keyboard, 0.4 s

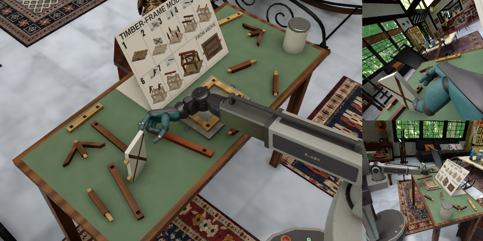R -108 1087 810, -42 31 -85, -90 0 44, 41, tips 15 19 122, 23 75 123, 6 75 123, -9 31 78, -19 32 71. Base. Camera 1188, 0 78 63, 100 0 0

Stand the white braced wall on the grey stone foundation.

> a14 f9 s29 q1 x28 thumb 0 13 0 index 0 -10 0 middle 0 -10 0
